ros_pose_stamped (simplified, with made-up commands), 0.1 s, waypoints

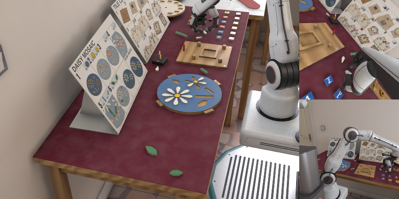R 452 -423 14, -12 -5 -99, 92 37 -13, 13, tips 25 42 155, 25 92 157, 9 62 105, -14 57 94, -30 55 84. Base. Camera 140 1365 969, 26 -75 -61, -95 -31 -3
pose: {position: {x: 0.4518, y: -0.4228, z: 0.0136}, orientation: {x: -0.557, y: -0.828, z: 0.056, w: 0.037}}
gripper: {position: 0.0135}
thumb: {thumb_x: 0.0246, thumb_y: 0.0420, thumb_z: 0.1551}
index: {index_x: 0.0247, index_y: 0.0920, index_z: 0.1570}
middle: {middle_x: 0.0091, middle_y: 0.0616, middle_z: 0.1050}
ring: {ring_x: -0.0143, ring_y: 0.0571, ring_z: 0.0936}
little: {little_x: -0.0304, little_y: 0.0555, little_z: 0.0841}
base: {forward: 0.0000, left: 0.0000, turn_left: 0.000}

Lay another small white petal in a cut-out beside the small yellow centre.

pose: {position: {x: 0.4518, y: -0.4228, z: 0.0076}, orientation: {x: -0.553, y: -0.830, z: 0.057, w: 0.039}}
gripper: {position: 0.0065}
thumb: {thumb_x: 0.0246, thumb_y: 0.0470, thumb_z: 0.1551}
index: {index_x: 0.0257, index_y: 0.0860, index_z: 0.1570}
middle: {middle_x: 0.0091, middle_y: 0.0613, middle_z: 0.1054}
ring: {ring_x: -0.0145, ring_y: 0.0565, ring_z: 0.0936}
little: {little_x: -0.0308, little_y: 0.0561, little_z: 0.0833}
base: {forward: 0.0002, left: -0.0009, turn_left: 0.000}
